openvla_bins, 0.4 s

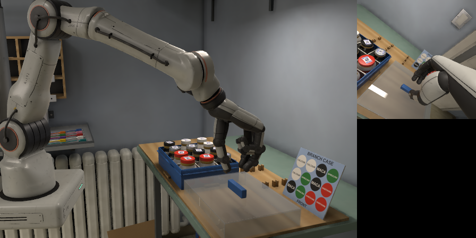R 155 122 914, 1 98 22, 94 -9 33, 30, tips 21 41 177, 34 92 178, 9 92 178, -14 57 94, -31 55 85. Base. Camera 446, -1 -98 -21

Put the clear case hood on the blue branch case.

129 133 123 128 132 129 57 128 128 128 128 128 128 128 128 128 128 128 128 128 128 128 128 128 128
